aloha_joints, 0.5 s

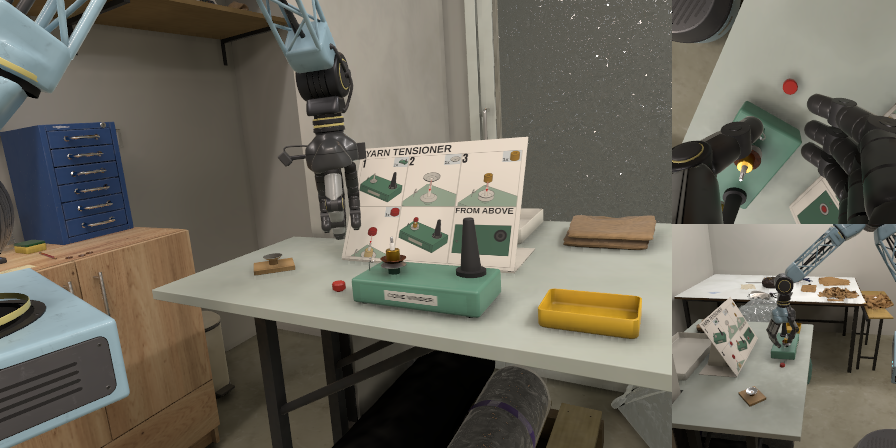R joints 15 30 32 108 -21 48 -15, 676 110 142, 2 0 -100, 73 68 1, 44, tips 0 -35 176, 30 32 178, 0 33 178, -30 32 178. Torso joints 497. Camera 43 -577 321, 66 73 -19, 72 -68 -10
[0.256, 0.515, 0.553, 1.878, -0.360, 0.833, -0.268, 0.29, 0.000, -0.035, 0.176, 0.030, 0.032, 0.178, 0.000, 0.033, 0.178, -0.030, 0.032, 0.178, 0.497]

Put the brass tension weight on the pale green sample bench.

[0.321, 0.491, 0.441, 1.829, -0.269, 0.874, 0.020, 0.29, 0.000, -0.034, 0.176, 0.030, 0.032, 0.178, 0.000, 0.033, 0.178, -0.030, 0.032, 0.178, 0.497]
